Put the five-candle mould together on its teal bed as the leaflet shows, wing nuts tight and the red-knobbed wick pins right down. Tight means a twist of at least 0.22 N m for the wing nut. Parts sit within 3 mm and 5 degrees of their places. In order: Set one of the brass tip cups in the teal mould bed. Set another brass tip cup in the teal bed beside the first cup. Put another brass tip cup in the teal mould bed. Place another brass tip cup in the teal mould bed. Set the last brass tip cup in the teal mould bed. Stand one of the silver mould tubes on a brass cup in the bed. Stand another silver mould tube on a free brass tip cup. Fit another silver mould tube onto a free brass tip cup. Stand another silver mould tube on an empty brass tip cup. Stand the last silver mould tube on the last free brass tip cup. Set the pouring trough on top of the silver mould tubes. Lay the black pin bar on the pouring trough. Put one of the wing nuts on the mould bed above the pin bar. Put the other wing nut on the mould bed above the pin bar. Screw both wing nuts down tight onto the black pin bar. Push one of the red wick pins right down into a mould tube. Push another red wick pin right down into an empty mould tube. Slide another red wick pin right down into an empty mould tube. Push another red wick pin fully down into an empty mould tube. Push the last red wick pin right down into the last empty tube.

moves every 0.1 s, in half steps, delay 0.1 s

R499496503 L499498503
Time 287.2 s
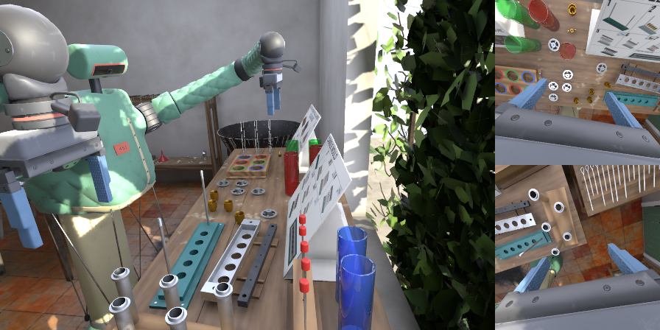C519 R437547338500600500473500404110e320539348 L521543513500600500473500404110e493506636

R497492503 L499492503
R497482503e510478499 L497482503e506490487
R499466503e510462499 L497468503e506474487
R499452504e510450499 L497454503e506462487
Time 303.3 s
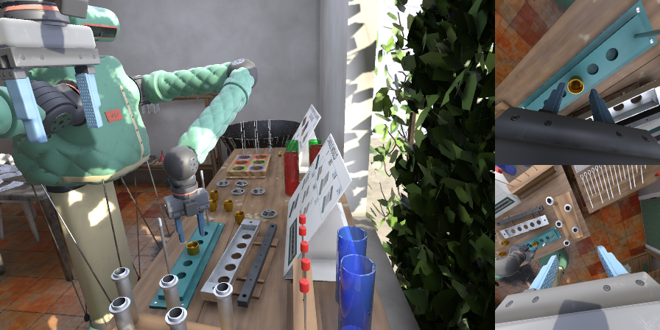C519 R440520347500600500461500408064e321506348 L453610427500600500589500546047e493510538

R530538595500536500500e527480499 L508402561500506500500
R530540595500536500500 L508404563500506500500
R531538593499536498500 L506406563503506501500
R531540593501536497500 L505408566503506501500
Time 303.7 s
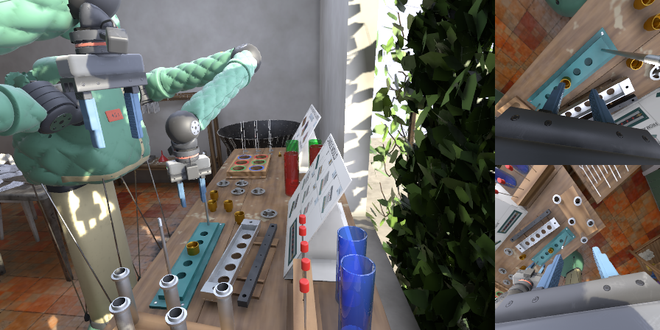C519 R447528366499600499438499422056e325503348 L455590439500600499590500543047e497496551

R532540595502538499500 L509410571500506500500e510452568
R530538595502536499500 L511424583500506500500e511460577
R531538597500536500500 L511436595500508500500e512470587
R530538595500536500500e561468505 L512456604501510502500e512482591
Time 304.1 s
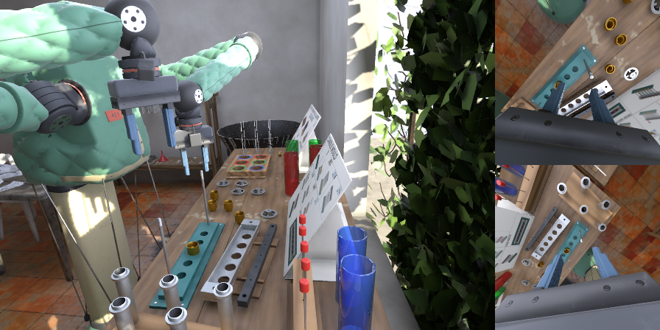C519 R454538386500600500419500442056e334498348 L457572455500600499592500538047e499484568

R531538593502536499500e566468507 L514468609503510501500
R531538593501538497500e571468510 L514474611502508499500
R529538594499536498500e576468512 L514478609502508499500
R529538594500536500500e580472513 L514478609500510500500
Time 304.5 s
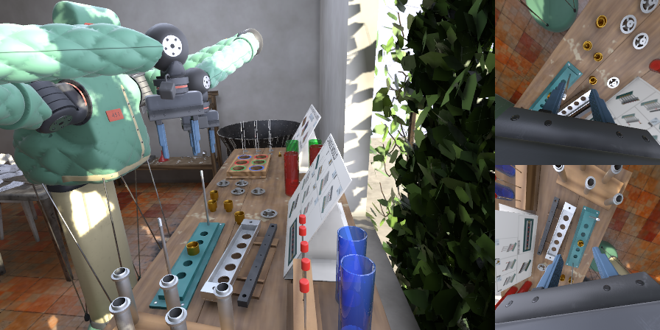C519 R461547406500600499406500466056e346491350 L460566478500600499595500532047e501479591

R529540594502536499500e589474519 L514476611501510502500
R532540595502538499500e592468524 L513476614503510501500
R531538593499536498500 L512478612502510499500
R529538594499536498500 L512476612500510500500
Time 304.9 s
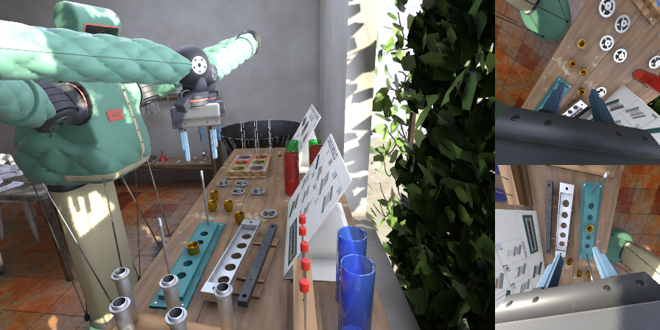C519 R468556425499600500400499493056e363484353 L464561501500600500597500525047e499478616

R530538595502538499500e603480535 L515476613500510500500
R530540595502538499500e604480541 L515476613502510499500
R531542591499536498500e603486543 L514478609503508501500
R529552587500534500500e604496545 L512476610503508501500
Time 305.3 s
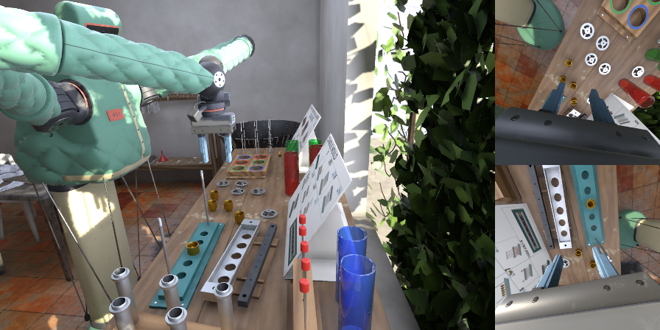C519 R474564443500600500401500517056e383479361 L467557522500600499598500518047e493479643

R527564580502530499500e603508548 L514476611500510500500
R519578563501524497500e590522542 L514476609500510500500
R515590550499520498500 L513476607502510499500
R511600539500516500500 L512476610502510499500e426532613
